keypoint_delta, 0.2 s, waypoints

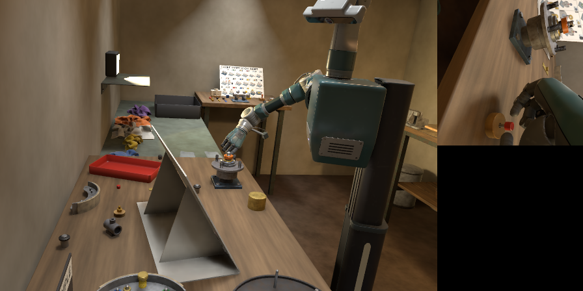R 78 532 1546, -50 86 7, -16 -1 -99, 13, tips 17 27 107, 18 66 108, 6 44 74, -10 40 66, -21 39 60. Base. Camera 555, 2 29 96, 100 -8 0

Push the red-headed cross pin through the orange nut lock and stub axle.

R500500500499500493501500508t500505500i500495500m500500500r500500499l500499500 B500500500
